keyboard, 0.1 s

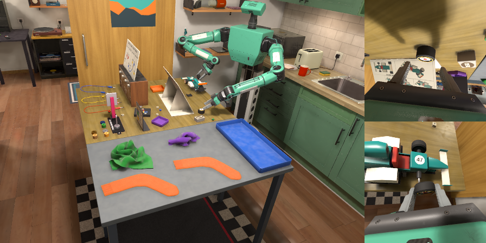R 214 878 2314, -65 76 -2, -46 -37 81, 45. L 227 890 1737, -75 65 13, -19 -2 -98, 71. Base. Camera 954, 3 51 86, 100 -6 0

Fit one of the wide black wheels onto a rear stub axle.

R> a1 f8 s2 k2 e1 j1 x10
